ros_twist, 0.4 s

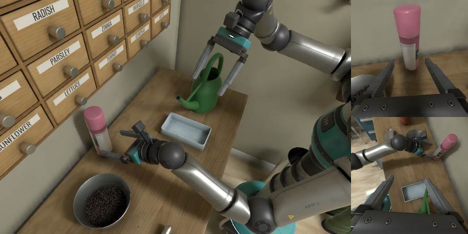R 442 118 324, 20 52 -83, 94 -35 1, 80. L 658 291 116, 88 -8 -46, -9 -100 1, 80. Camera 364 577 691, 22 -62 -75, -91 -41 8

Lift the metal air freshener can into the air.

right_twist: {linear: {x: 0.001, y: 0.000, z: -0.001}, angular: {x: -0.01, y: 0.01, z: 0.00}}
right_gripper: {position: 0.080}
left_twist: {linear: {x: 0.013, y: -0.004, z: -0.007}, angular: {x: 0.00, y: 0.01, z: 0.00}}
left_gripper: {position: 0.080}
